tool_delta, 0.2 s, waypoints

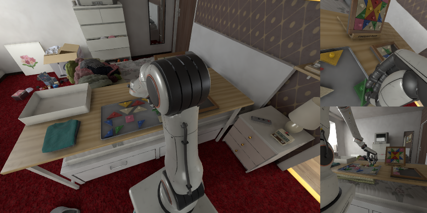R -31 634 619, 2 100 2, 67 -3 74, 5, tips 22 52 177, 33 79 178, 9 79 178, -14 59 85, -30 57 77. Base. Camera 728, 0 72 69, 100 0 0

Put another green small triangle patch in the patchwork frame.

R475545501499500500495t500504499i500497499m500497499r500500499l500500499 B500500500
